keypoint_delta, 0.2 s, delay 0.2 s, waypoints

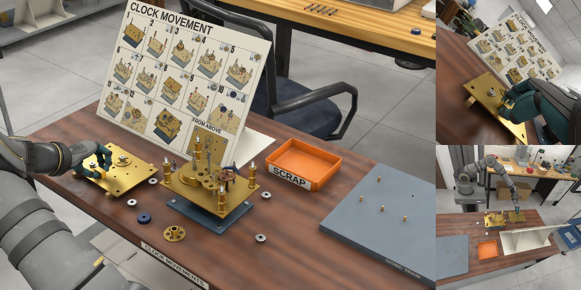R -256 670 868, 23 93 28, 62 -37 70, 11, tips 12 31 103, 20 54 106, 5 55 105. Base. Camera 702, 0 57 82, 100 1 0

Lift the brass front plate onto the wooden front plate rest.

R500470499495503496505497508t500496500i500505500m499505500 B500500500
